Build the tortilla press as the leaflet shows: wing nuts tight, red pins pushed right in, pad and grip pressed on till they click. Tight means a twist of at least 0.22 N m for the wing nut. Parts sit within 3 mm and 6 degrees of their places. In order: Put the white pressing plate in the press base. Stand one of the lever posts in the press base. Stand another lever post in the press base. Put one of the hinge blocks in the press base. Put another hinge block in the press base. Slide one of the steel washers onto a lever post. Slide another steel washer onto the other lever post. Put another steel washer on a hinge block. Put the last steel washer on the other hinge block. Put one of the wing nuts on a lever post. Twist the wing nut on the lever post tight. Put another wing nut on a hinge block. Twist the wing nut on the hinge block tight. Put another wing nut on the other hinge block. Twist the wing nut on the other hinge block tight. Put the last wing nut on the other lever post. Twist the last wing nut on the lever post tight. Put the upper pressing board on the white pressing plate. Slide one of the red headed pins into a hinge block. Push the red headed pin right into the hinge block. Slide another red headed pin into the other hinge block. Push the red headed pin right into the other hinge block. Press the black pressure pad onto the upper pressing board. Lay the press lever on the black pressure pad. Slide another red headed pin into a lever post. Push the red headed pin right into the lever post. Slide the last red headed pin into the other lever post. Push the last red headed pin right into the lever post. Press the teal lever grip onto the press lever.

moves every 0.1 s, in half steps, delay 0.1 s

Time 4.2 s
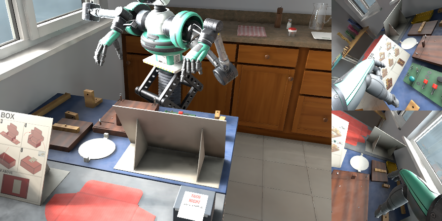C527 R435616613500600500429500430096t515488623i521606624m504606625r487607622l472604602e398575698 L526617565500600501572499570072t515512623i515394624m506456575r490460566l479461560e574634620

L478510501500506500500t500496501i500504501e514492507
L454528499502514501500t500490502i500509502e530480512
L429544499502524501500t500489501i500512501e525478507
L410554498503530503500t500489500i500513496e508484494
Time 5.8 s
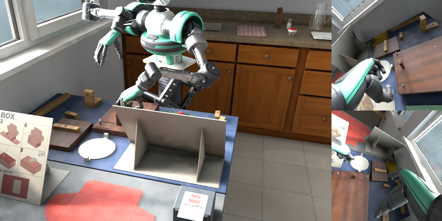C527 R435615614500600500429500430096t515488623i521606624m504606625r487607622l472604602e398575698 L454660563501599512600500496021t516479606i517430607m506456574r490460566l479461559e540632601

L405572499502530501500i499497501m500500501r500500501l500500501
L417576496502526501500t500503501
L443568499499518502500i500498500
L468554500497510501500
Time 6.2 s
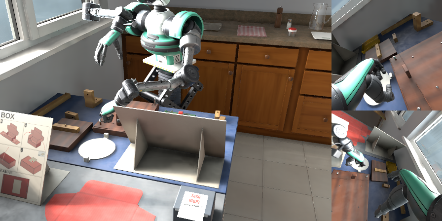C527 R435615614500600500429500430096t515488623i521606624m504606625r487607622l472604602e398575698 L435675563504599514597500475022t517479606i517428608m506456574r490460566l479461560e518631602

L487534500
L496516501
L497506501
hold
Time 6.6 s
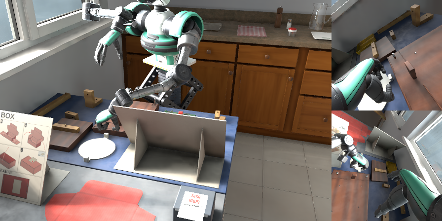C527 R435615614500600500429500430096t515488623i521606624m504606625r487607622l472604602e398575698 L433682563504599513596500473022t517479606i517428608m506456574r490460566l479461560e515631603

L500500500
hold
hold
hold
L487514506502502501500
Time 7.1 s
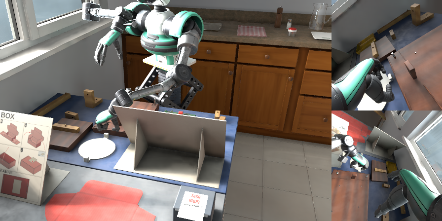C527 R435615614500600500429500430096t515488623i521606624m504606625r487607622l472604602e398575698 L433682563503599513596500473022t517479606i517428608m506456574r490460566l479461560e515632603

L477530511502504501500
L482538511
L492538504499502502500
L499530502
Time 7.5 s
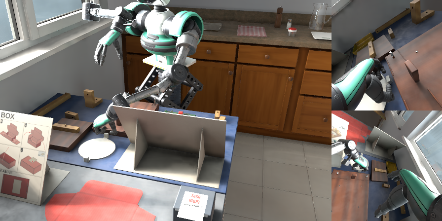C527 R435615614500600500429500430096t515488623i521606624m504606625r487607622l472604602e398575698 L429690565503599514596501471022t517479606i517428608m506456574r490460566l479461560e509632605

L500516500
L500506500
hold
hold
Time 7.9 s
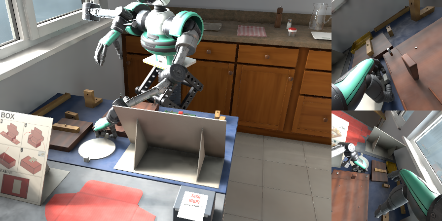C527 R435615614500600500429500430096t515488623i521606624m504606625r487607622l472604602e398575698 L429692565503599514596502470022t517479606i517428608m506456574r490460566l479461560e508632605

Lt500497500i500503500
Lt500495500i500505500
hold
Li500505500
Lt501498500i501505500
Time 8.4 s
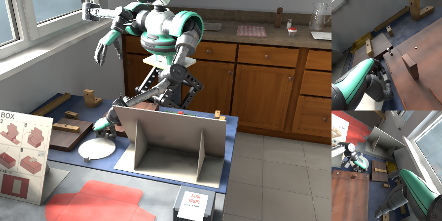C527 R435615614500600500429500430096t515488623i521606624m504606625r487607622l472604602e398575698 L429692565503599514596501470015t517475606i517432608m506456574r490460566l479461560e508632605

Lt501498500i501505500
Lt501497500i501505500
Lt500497500i500505500
Lt500497500i500505500
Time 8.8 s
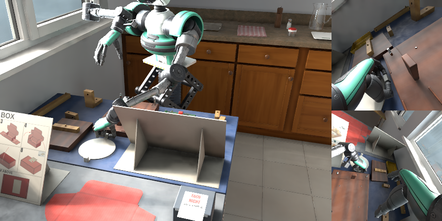C527 R435615614500600500429500430096t515488623i521606624m504606625r487607622l472604602e398575698 L429692565503599514596501471009t518471607i518438608m506456574r490460566l479461560e508632605

Lt500500499i500501499
Lt500498498i501503497m500500498r500499498l500500498
Lt500495497i501505496m500500497r500500497l501500497
Lm500500497r500500497
Lt500495498i501507497m500500497r500500497l501499497
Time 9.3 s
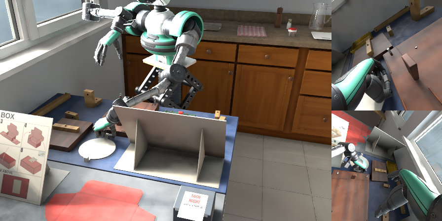C527 R435615614500600500429500430096t515488623i521606624m504606625r487607622l472604602e398575698 L429692565503599514596501470007t518470606i518439607m506456572r490460564l479461558e509632605

Lm500500497r500500497
Lm500500497r500500497l500500498
Lm500500497r500500497l500500498
L497500501500498500500
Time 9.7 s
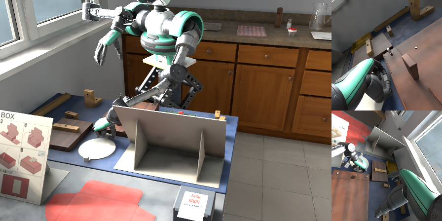C527 R435615614500600500429500430096t515488623i521606624m504606625r487607622l472604602e398575698 L429692565503599514596502470007t518469606i518438608m506456568r491460560l479460555e508632605

L490498499500488500500m500500497r500499497l500499498
L480498495500478500500
L477498492500474500500
L475498493500474500500m500499498r499499499l500499499
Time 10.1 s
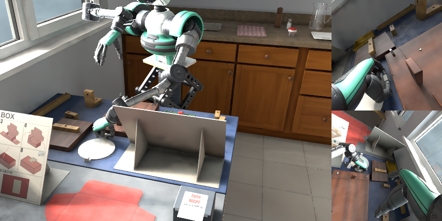C527 R435615614500600500429500430096t515488623i521606624m504606625r487607622l472604602e398575698 L426692564501599514598501481007t518469606i518438608m506456564r491459557l479459552e509633606

L475498491500472500500
L474498489500472500500
L475500487498472499500r500499499l500499499
L476498490498472499500
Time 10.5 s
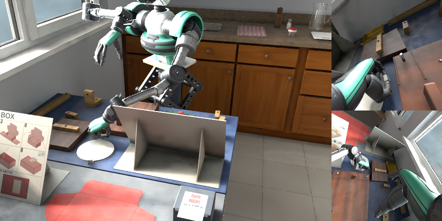C527 R435615614500600500429500430096t515488623i521606624m504606625r487607622l472604602e398575698 L421692562499599515600501501007t518469606i518438608m506455563r490458557l478458552e507633607

L477498494500474500500
L478498497499474502500
L479500495497472501500
L481500493498474499500
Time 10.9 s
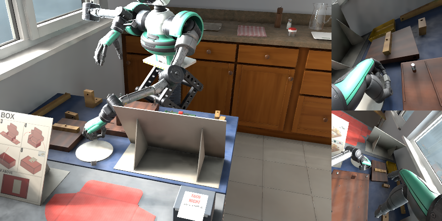C527 R435615614500600500429500430096t515488623i521606624m504606625r487607622l472604602e398575698 L416692560496599514598501521007t518469606i518438608m506455563r490458556l478458551e507635608

L488498498500484500500
hold
L500500500
hold
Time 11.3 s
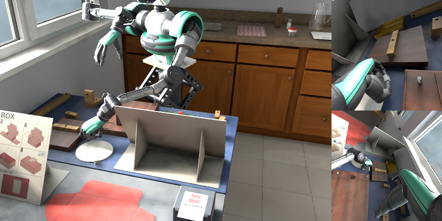C527 R435615614500600500429500430096t515488623i521606624m504606625r487607622l472604602e398575698 L413692560494599514595501531007t518469606i518438608m506455563r490458556l478458551e506635608

L500498500
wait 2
R487498519500498500500 Lt500498499i501504499
R471498541 Lt499500500i500501500
R454496566500496500500 Lt500501500i500499500
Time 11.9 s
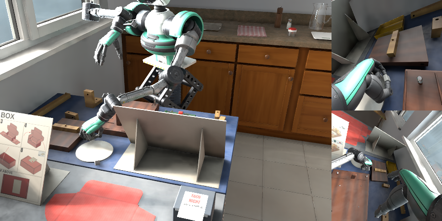C527 R433615616500600500429500429096t515488623i521606624m504606625r487607622l472604602e395576702 L414692560494599514595501531008t518469607i518438608m506455563r490458556l478458551e506635608

R441494585500494500500 L499494502t500502500i500498500
R434494593500494500500 L499474502500494500500t500503500i500498499
R433494595502494501500 L502454501497482501500t500503500i500497499
R435492596502492501500 L504448501495462502500t499506500i499494500m500501504r500500503l501502502
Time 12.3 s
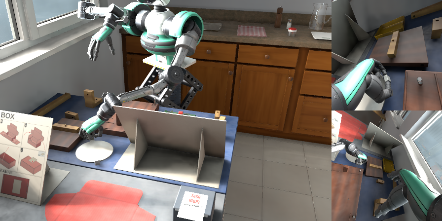C527 R420614634500600499432499427096t515488623i521606624m504606625r487607622l472604602e385578724 L413688560494599513594501534012t517472607i518436608m506455563r490458556l478458551e509636608

R435492596502492501500 L505456504492444504500t499504500m500501506r500501504l500501502
R432494597502494501500 L502468505489430502500i499497500m500500506r500503504l500501504
R432496597503494499500 L501480504489422502500t500498500i500500499m500500506r500501505l500501503
R433494595501494498500 L499486504487420502500i500501500m500500505l501502504
